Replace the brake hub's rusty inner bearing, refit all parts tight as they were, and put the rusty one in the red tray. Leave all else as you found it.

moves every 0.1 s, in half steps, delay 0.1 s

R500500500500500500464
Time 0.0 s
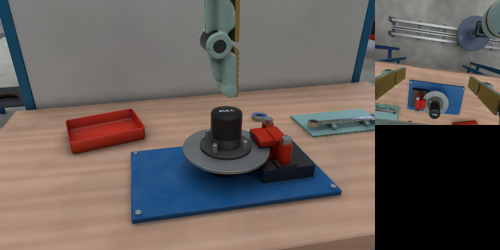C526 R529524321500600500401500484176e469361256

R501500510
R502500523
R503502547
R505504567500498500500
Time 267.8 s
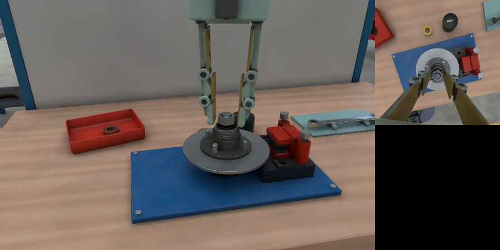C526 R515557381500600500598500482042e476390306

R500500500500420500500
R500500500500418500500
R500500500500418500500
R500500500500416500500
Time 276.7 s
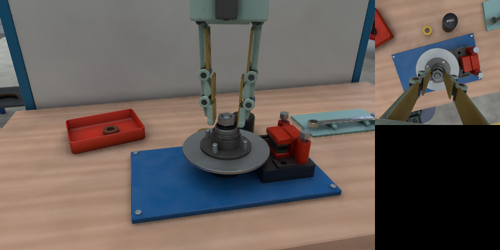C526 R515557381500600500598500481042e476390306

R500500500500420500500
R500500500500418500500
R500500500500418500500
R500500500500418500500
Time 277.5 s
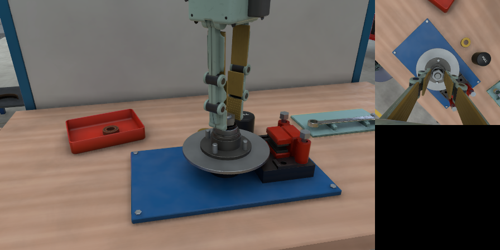C526 R515557381500600500552500585042e476390306

R500500500500418500500
R500500500500418500500
R500500500500418500500
R500500500500418500500
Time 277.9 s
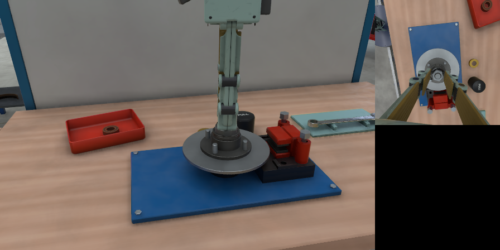C526 R515557381500600500493500600042e476390306

R500500500500418500500
R500500500500418500500
R500500500500418500500
R500500500500418500500
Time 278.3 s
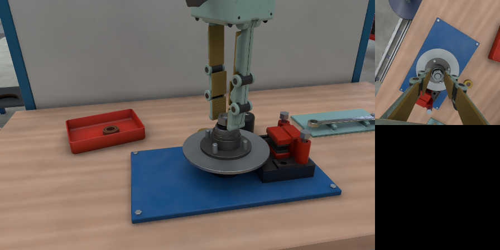C526 R515557381500600500436500577042e476390306

R500500500500418500500
R500500500500418500500
R500500500500418500500
R500500500500418500500
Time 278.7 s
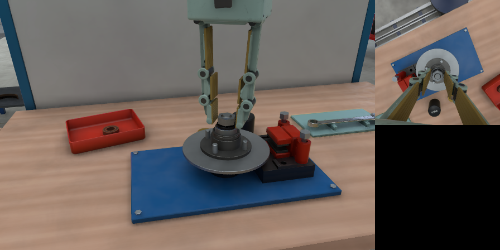C526 R515557381500600500403500525042e476390306

R500500500500418500500
R500500500500418500500
R500500500500418500500
R500500500500418500500
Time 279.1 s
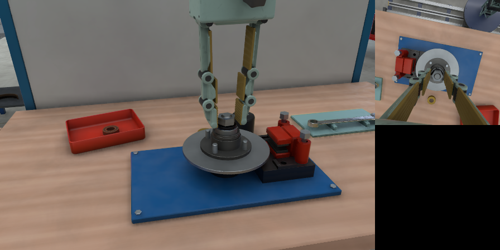C526 R515557381500600500407500464042e476390306

R500500500500418500500
R500500500500418500500
R500500500500418500500
R500500500500418500500
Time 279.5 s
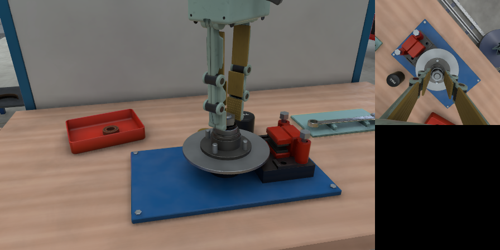C526 R515557381500600500445500417042e476390306

R500500500500418500500
R500500500500418500500
R500500500500418500500
R500500500500428500500
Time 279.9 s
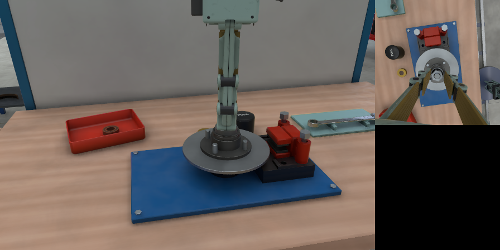C526 R515557381500600500503500400042e476390306

R500500500500460500500
hold
hold
R500500500501500501460
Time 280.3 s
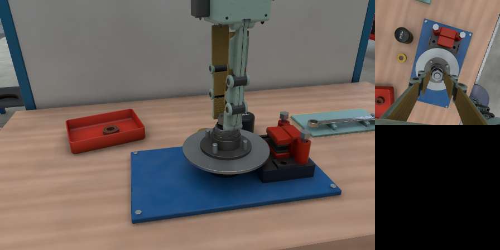C526 R515557381500600500529500404042e476390306

R500500500501500501460
R500500500500500500460
hold
R500500500500500500468
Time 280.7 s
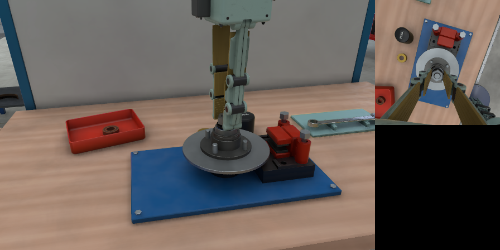C526 R515557381500600500529500404029e476390306

hold
hold
hold
R500500500500502500500
